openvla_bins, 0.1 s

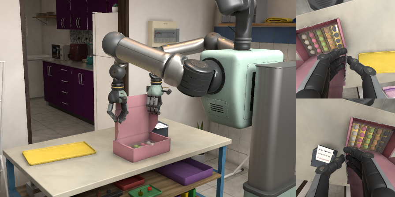R 41 68 1810, -1 98 21, -56 16 -81, 0, tips 0 -8 145, 23 4 145, 0 8 147, -23 9 147. L -149 100 1653, -1 98 20, -92 6 -38, 0, tips 0 10 145, 23 -6 146, 0 -7 147, -23 -7 146. Base. Camera 1484, 1 -98 -21

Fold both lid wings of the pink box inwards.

127 129 126 129 141 133 0 128 128 128 128 128 128 128 128 128 128 128 128 131 128 128 131 114 127 0 128 128 128 128 128 128 128 128 128 128 128 128 128 128 128
